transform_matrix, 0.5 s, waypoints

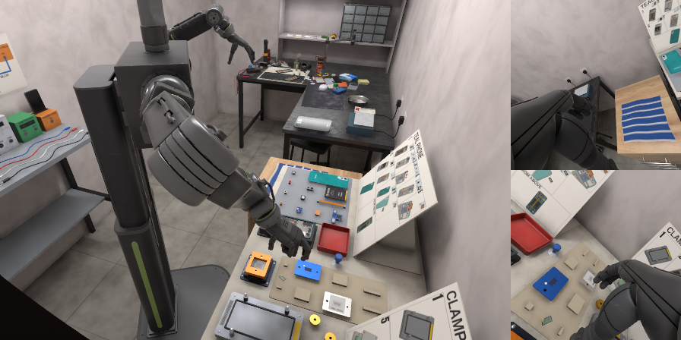R 325 -370 137, 0 0 -100, 87 -49 0, 72, tips 13 -3 104, 20 82 105, 5 81 105, -8 33 56, -18 33 50. L 339 439 396, 0 0 -100, -100 0 0, 81, tips 13 10 103, 18 -89 104, 3 -90 105, -11 -90 102, -24 -88 86. Base. Camera 137 -860 742, 17 81 -57, 98 -20 1
right matrix: 0.486 0.874 -0.003 0.325 0.874 -0.486 -0.001 -0.370 -0.003 -0.002 -1.000 0.137; gripper: 0.072; thumb: 0.013 -0.003 0.104; index: 0.020 0.082 0.105; middle: 0.005 0.081 0.105; ring: -0.008 0.033 0.056; little: -0.018 0.033 0.050
left matrix: -0.001 -1.000 -0.002 0.339 -1.000 0.001 -0.002 0.439 0.002 0.002 -1.000 0.396; gripper: 0.081; thumb: 0.013 0.010 0.103; index: 0.018 -0.089 0.104; middle: 0.003 -0.090 0.105; ring: -0.011 -0.090 0.102; little: -0.024 -0.088 0.086
base: 0.000 0.000 0.000

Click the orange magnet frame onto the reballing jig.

done
